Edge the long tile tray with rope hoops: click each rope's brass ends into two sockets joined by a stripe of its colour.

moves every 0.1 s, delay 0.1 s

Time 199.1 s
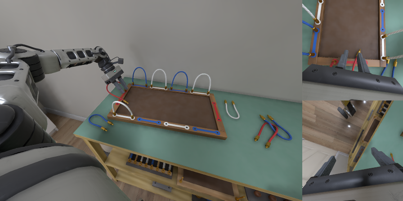C541 R595561242500600500465500594110e592477176 L462592381549585482465500406028e409530325 E535541

L498500497501502502500
L497500494502504504500
L496499492502506506500
L496498491503507507500
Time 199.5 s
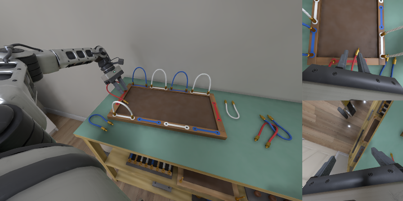C541 R595561242500600500465500594110e592477176 L461592378543588481460500409028e408530324 E535541

L496498491503507506500
L497499493502505504500
L498500496501503503500
hold
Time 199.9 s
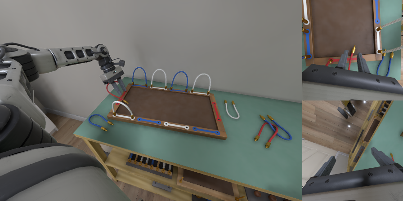C541 R595561242500600500465500594110e592477176 L459592375536592481453500412028e407529323 E535541

hold
hold
L500505499498502497496
L501511498496504495500
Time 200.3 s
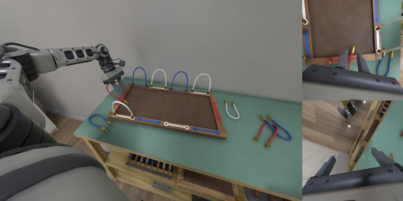C541 R595561242500600500465500594110e592477176 L459592375536591481452500412028e407529323 E535541

L502518498494505491500
L502524497494506489500
L502524497495505491500
L503520497497504494500
